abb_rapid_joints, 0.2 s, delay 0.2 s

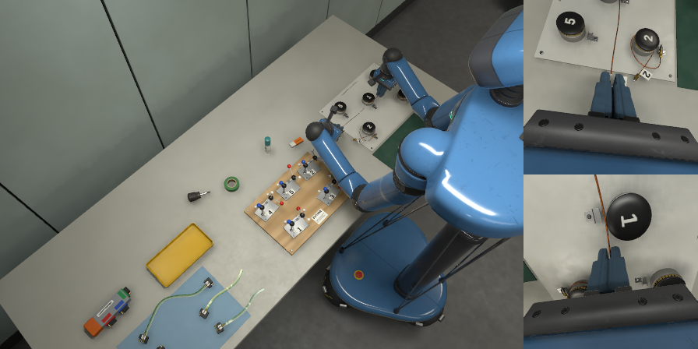R joints 20 13 88 0 -102 70, 489 -368 47, 0 0 -100, 100 0 0, 5. L joints -17 12 84 45 -82 106, 491 -71 84, 0 -73 -68, -100 0 0, 7. Torso joints 745. Base. Camera -32 870 1608, 35 -33 -88, -72 -70 -3
T_ROB_R: MoveAbsJ [20.4,13.0,88.5,-0.1,-101.5,69.8], vmax, fine, tool0;
T_ROB_R: g_MoveTo 4.6;
T_ROB_L: MoveAbsJ [-16.6,11.7,84.0,45.2,-82.1,105.5], vmax, fine, tool0;
T_ROB_L: g_MoveTo 6.8;
Set_torso [744.9];
Set_base [0.0,0.0,0.0];

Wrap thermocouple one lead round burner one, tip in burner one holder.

T_ROB_R: MoveAbsJ [20.4,13.6,83.0,-0.2,-96.4,67.4], vmax, fine, tool0;
T_ROB_R: g_MoveTo 0.5;
T_ROB_L: MoveAbsJ [-16.6,12.0,81.9,45.2,-80.7,104.3], vmax, fine, tool0;
T_ROB_L: g_MoveTo 0.0;
Set_base [-0.1,-0.2,0.0];
